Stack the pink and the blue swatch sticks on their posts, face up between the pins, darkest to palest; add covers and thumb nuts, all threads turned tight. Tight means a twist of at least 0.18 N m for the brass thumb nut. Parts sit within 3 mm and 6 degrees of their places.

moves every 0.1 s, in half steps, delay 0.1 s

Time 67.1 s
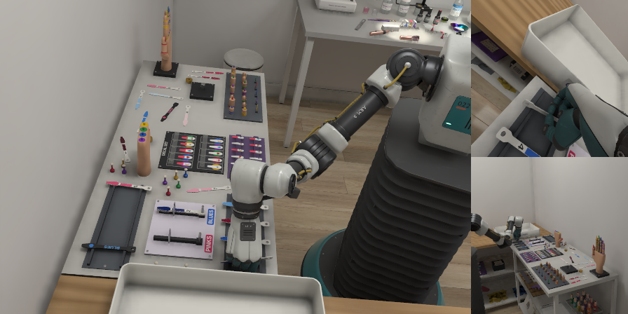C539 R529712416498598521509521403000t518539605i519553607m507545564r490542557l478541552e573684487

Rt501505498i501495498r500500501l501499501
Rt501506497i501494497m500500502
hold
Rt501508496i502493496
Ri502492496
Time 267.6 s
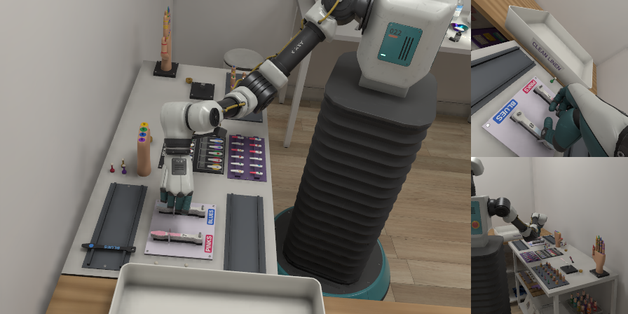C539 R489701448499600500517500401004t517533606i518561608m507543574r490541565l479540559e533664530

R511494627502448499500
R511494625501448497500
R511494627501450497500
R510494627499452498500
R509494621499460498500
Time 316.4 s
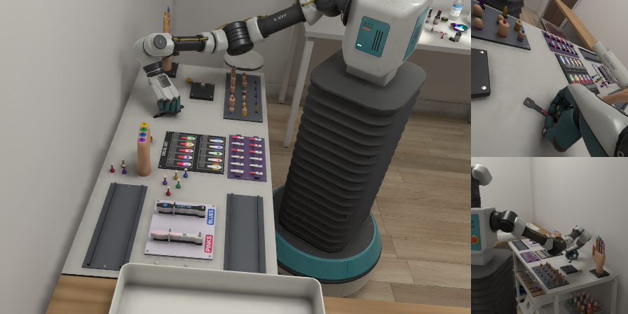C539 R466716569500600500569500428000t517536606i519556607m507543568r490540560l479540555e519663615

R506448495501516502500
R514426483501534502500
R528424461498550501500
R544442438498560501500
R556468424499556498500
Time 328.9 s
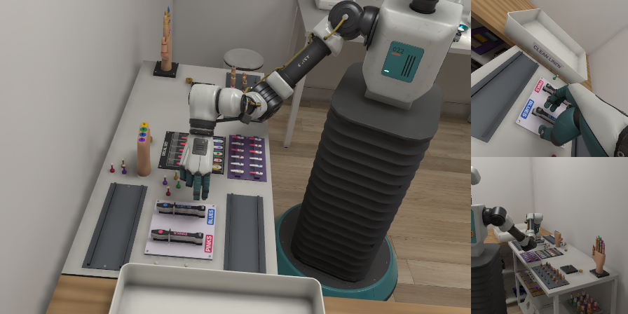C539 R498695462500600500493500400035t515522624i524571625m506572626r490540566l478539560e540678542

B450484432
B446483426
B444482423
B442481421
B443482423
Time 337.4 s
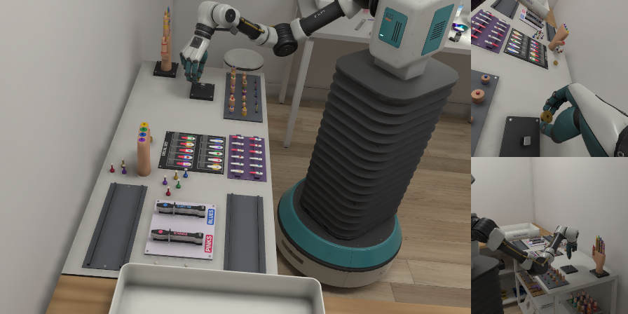C539 R485695590500600499457499410018t516529624i524562625m506562625r490542556l478541551e562674641

B545545559
B547547562
B546547562
B545546561
B543544558
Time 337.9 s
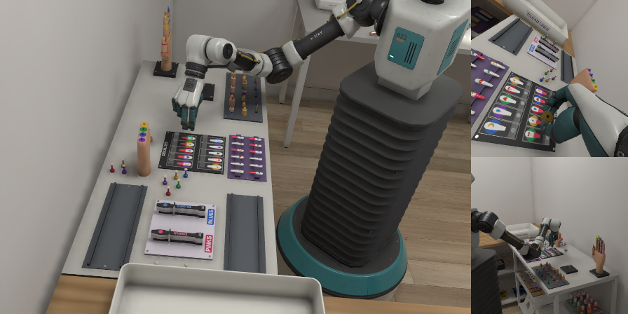C539 R487695527500600500475500403018t514529624i524562625m506563625r490543556l478542551e552674587

Rt501510498 B539539552
B534535546
B528528538
B522521529
B514513519
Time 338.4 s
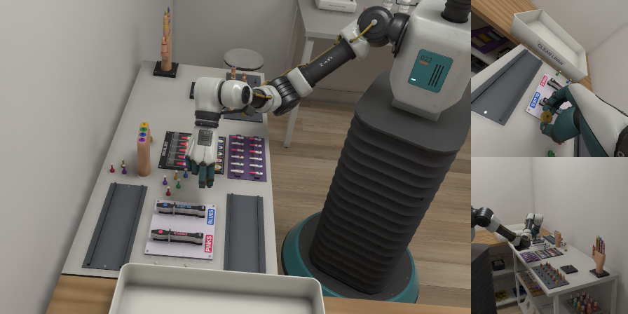C539 R503695463500600500495500400018t515529624i524562625m506563625r490543556l478542551e554674542

B506506508
Rt502511497
hold
hold
hold
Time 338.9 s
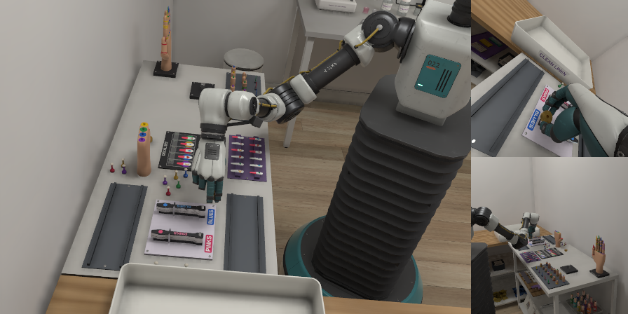C539 R507695454500600499499499400018t516529624i524562625m506563625r490543556l478542551e555673534

hold
hold
hold
hold
R488504497
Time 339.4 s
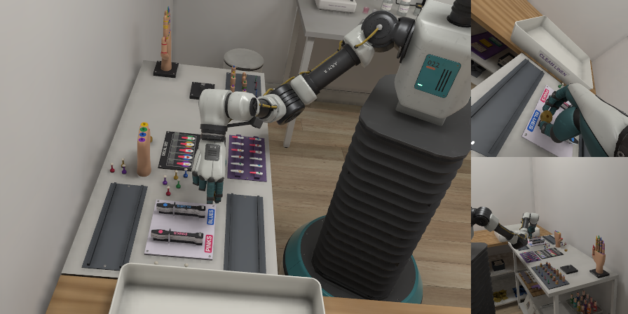C539 R507695453500600500499500400018t516529624i524562625m506563625r490543556l478542551e555674533

R475514494
R473516493
R480510494501500502500
R490502498
hold
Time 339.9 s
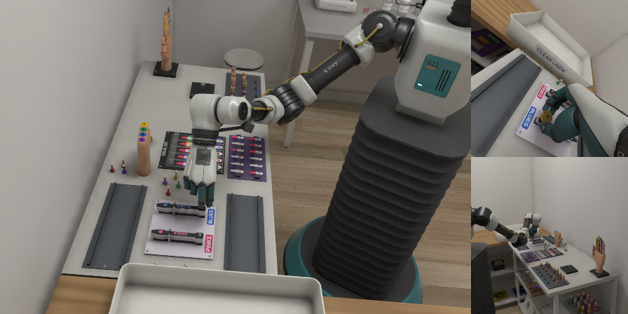C539 R502698452500600500499500400018t516529624i524562625m506563625r490543556l478542551e554672529

R503496501
hold
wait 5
R502498499
R502502499499500498500
R502506499
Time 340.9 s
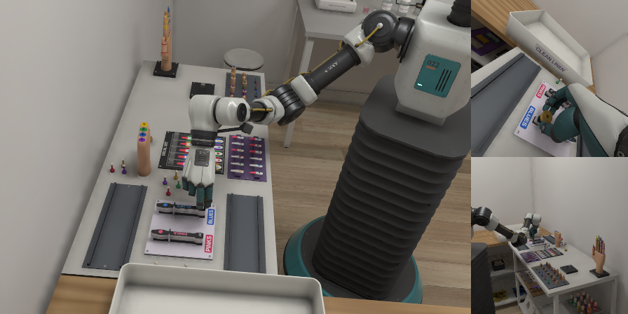C539 R501699451500600500499500400018t516529624i524562625m506563625r490543556l478542551e555672528

R500508500
R502506499
R503504501
R503502501
hold
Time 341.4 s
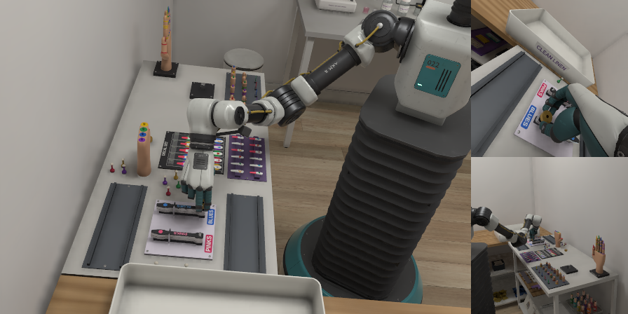C539 R501701451501600500499500400018t516529624i524562625m506562625r490543556l478542551e555672528

R503496501
hold
hold
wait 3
R504498498500542500500
R504498498501584502500
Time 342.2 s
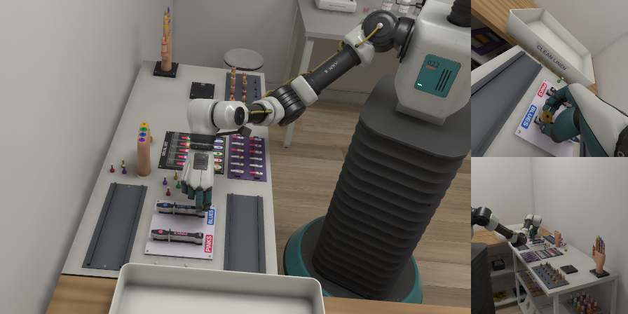C539 R501701451501600500496500400018t516529624i525562625m506562625r490543556l478542551e555672528

R504498498501608502500t499511497m500496499
R504498498501616502500
R502498499500620500500
R502498499500624500500t502511497
R502498499501598502500t501505499i499498499m500498499
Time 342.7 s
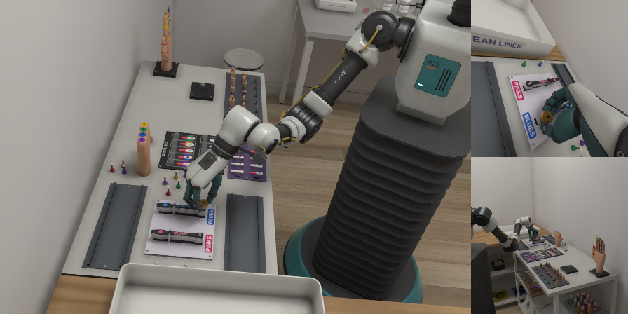C539 R501701451501600499416500446018t514528624i524561625m507562625r490543556l478542551e569682522

R504496498501556502500t501500500i500501500m500500499
R502496499501496502500t501498500i500503500m500502500
R503498501501442502500t501496500i500505500m500504500
R503498503501410502500
R503494501500398500500
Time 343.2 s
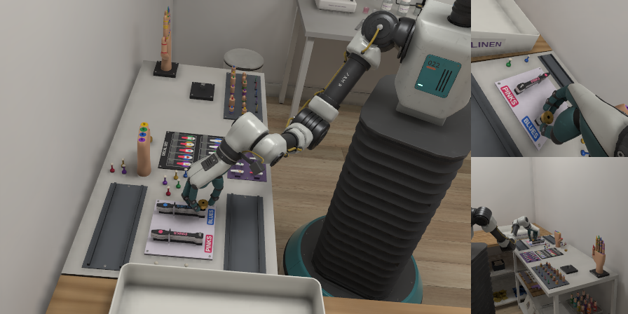C539 R501702451500600500411500454025t514525624i524565625m507566625r490543556l478542551e573682517

R503494501500396500500t501500500i500503500m500502500r500500503l501498502
R503494501500396500500m500502500r500499504l500499503
R503496501499398498500r500498507l501498505
R502494499497398499500l500499503
R502492499497422499500r500500503
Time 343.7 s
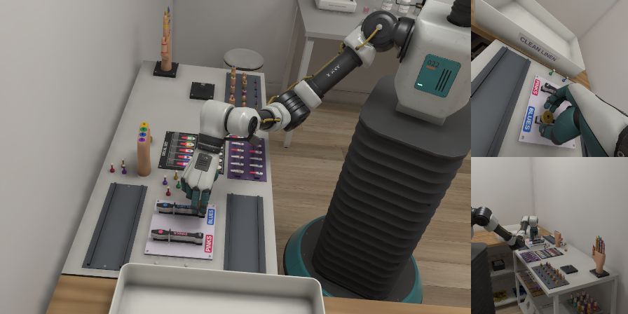C539 R501702451500600501481501402029t515524624i524569625m507569625r490541562l478540555e559676529

R503492501497460499500r500500502l501500502
Rr500500502l501500502
hold
Rr500500501l500500502
Rr500499501
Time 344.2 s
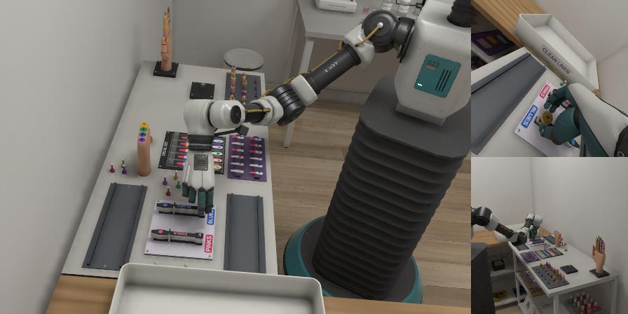C539 R501701451500600500508500400029t515524624i524569625m507569625r490541565l478539558e554671527

hold
R510496493
R526498484501500502500
R529498472
R522496461t500503500
R500494461
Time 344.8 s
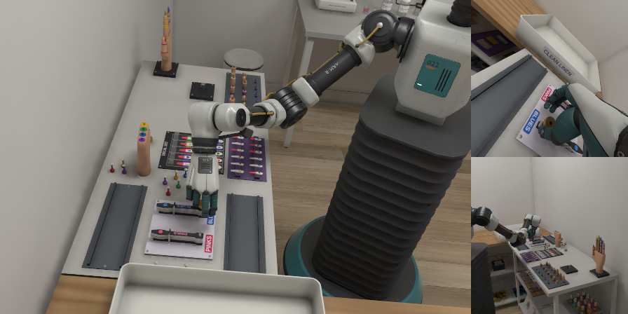C539 R504702448500600500508500400033t516521625i524569625m507569625r490540566l478539559e556672525

R481496463t498508499
R465496481t495507499
R457496502t491507499
R464496527501500502500t491502499
R481498541t493497500
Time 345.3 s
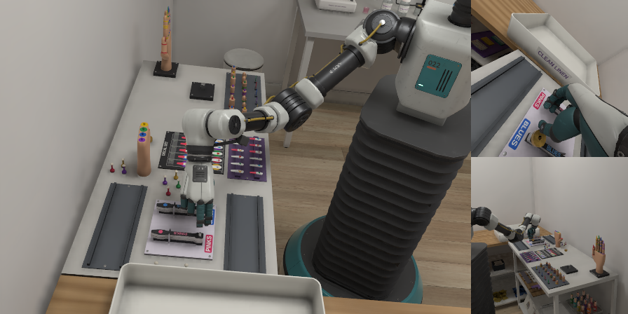C539 R500702441500600500507500400023t518531624i524569625m507569625r490540566l478539559e556666515

R506496541t496495501
R526496532t500495501
R538496516t503496501
R541498499t505498500
R534496478t506500500
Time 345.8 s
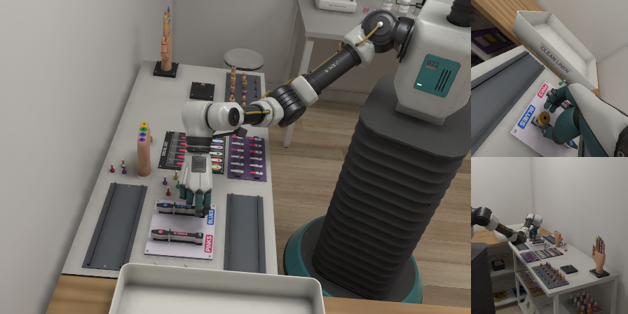C539 R501702450499600500507500400030t510524624i524569625m507569625r490540566l478539559e555671525

R521496464t505503500
R499494459t503505500
R479496463t500507499
R466496483t496506499
R459496506t493505499
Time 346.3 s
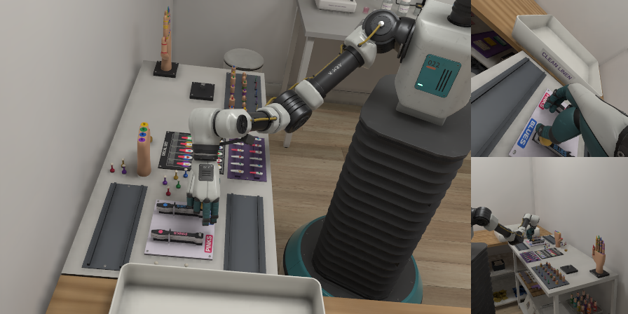C539 R504702442500600500507500400031t523523625i524569625m507569625r490540566l478539559e557670518

R466498526t492500500
R480498542t492495501
R503498545t494492501
R524498538t498489502
R538496516t501492501
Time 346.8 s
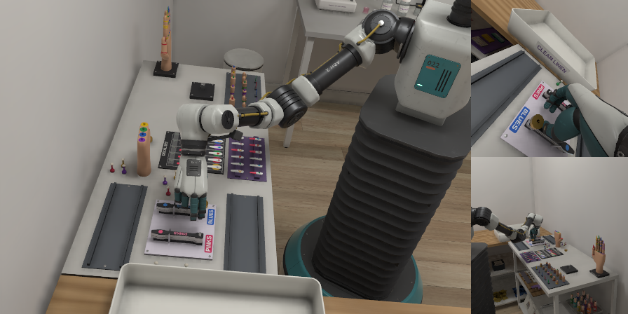C539 R497702448500600500507500400024t511529623i524569625m507569625r490540566l478539559e554668521

R542496496t503495501
R534498478t503498500
R519498465t503502500
R498496461t502505500
R480496465t501509499
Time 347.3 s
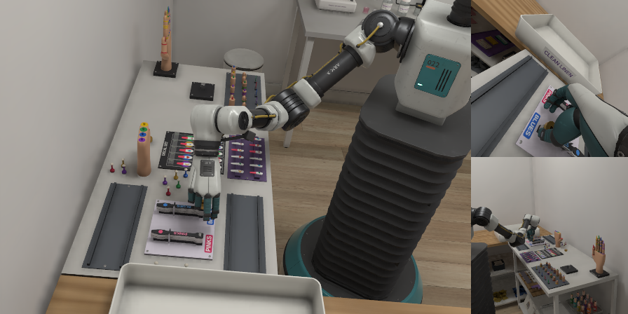C539 R505702446500600501507501400038t515516625i524569625m507569625r490540566l478539559e557672523

R463496482t497511499
R455494503t493510498
R464494527t491505499
R481496541t492499500
R505498544t496495501
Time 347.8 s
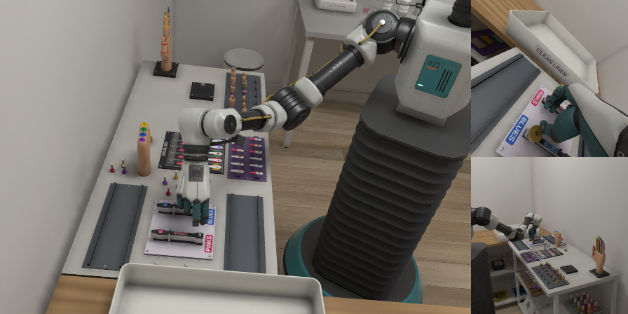C539 R498702443500600500507500400022t516532623i524569625m507569625r490540566l478539559e555666516

R522498538t499492502
R537496518t501494501
R542496496t504496501
R534496478t505499500
R521498464t505503500
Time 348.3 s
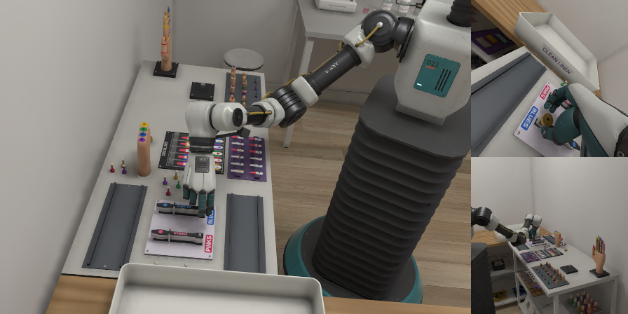C539 R503702450499600500507500400033t510521624i524569625m507569625r490540566l478539559e556672526

R499496459t504506500
R479496463t501509499
R463494482t497509499
R458494504t494506499
R466494526t493502499
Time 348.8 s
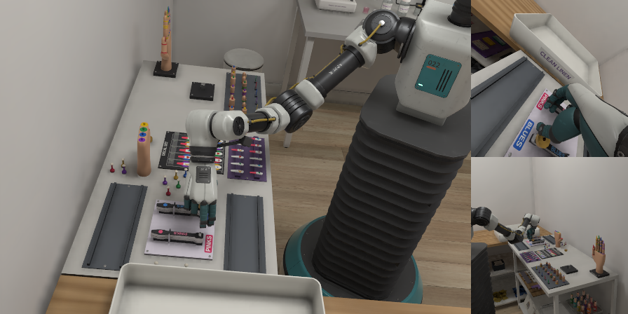C539 R502702441500600500507500400027t521527624i524569625m507569625r490540566l478539559e557668516

R481496541t494497500
R504498542t496494501
R524500538t499490502
R537498518t502492502
R541496499t505494501
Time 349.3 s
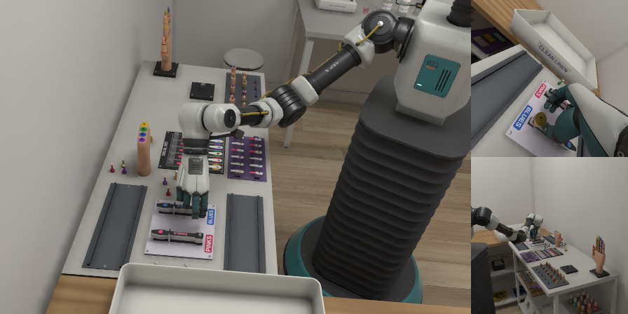C539 R499702449499600500507500400026t509527623i524569625m507569625r490540566l478539559e554669523

R534496478t505498500
R521498464t504502500
R500496461t503505500
R478496466t500507499
R463496482t497509499
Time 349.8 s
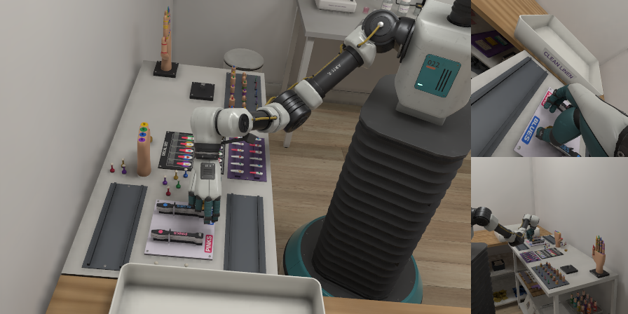C539 R505702444500600501507501400036t519518625i524569625m507569625r490540566l478539559e558672520

R459496506t494506499
R464494527t492502500
R480496542t493497500
R502498548t495494501
R523498547t498491501
